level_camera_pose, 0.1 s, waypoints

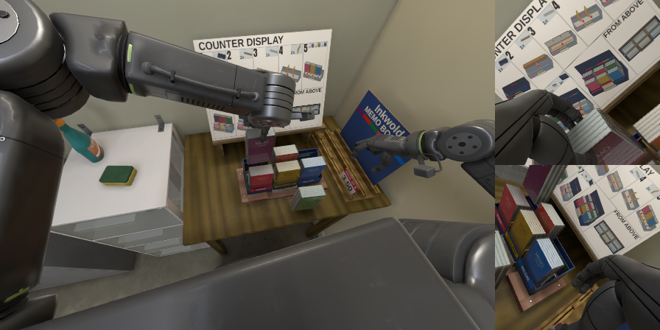R 339 414 279, 0 100 0, -57 0 82, 48, tips 13 9 104, 20 70 106, 5 69 105, -8 34 55, -18 33 50. L 34 355 337, 0 100 1, 18 1 -98, 33, tips 13 -15 105, 20 -60 106, 5 -61 106, -9 -36 47, -18 -35 42. Base. Head -15 57. Camera 592, 0 84 54, 100 0 0
R585604320500600500443500582048t500500500i500500500m500500500r500500500l500500500 L509589334500600501518501402033t500500500i500500500m500500500r500500500l500500500 B500500500 E500500

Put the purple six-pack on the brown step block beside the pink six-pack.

R585604320500600499443500582048r500500499 L509600334500600501518501402019t501484497i498507498m499508497r500501501 E501500
